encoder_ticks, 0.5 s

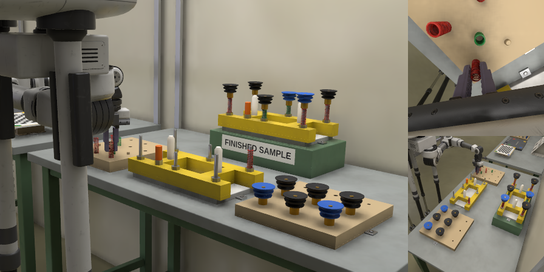R joints -105 94 85 118 85 92 100, 537 310 34, 0 0 -100, 92 -39 0, 16. Torso joints 617. Base. Camera -397 -976 407, 71 67 -21, 69 -72 2
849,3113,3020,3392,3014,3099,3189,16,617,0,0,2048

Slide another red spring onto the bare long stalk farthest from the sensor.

859,3166,2937,3397,2928,3144,3160,0,618,0,0,2048
